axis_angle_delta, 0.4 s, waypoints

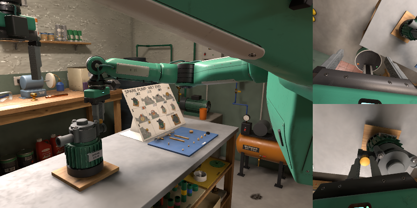R 730 -201 1023, 1 1 -100, -4 100 1, 25. L 657 193 1225, 0 0 -100, 0 -100 0, 110. Base. Camera 229 518 1265, 33 -92 -21, -94 -34 -1

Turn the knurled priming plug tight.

right position: 0.0 0.0 0.0; rotation: 0.01 0.01 -1.00 43.5; gripper: 1.5
left position: 0.0 0.0 0.0; rotation: 0.78 -0.63 -0.02 0.1
base: 0.0 0.0 0.0
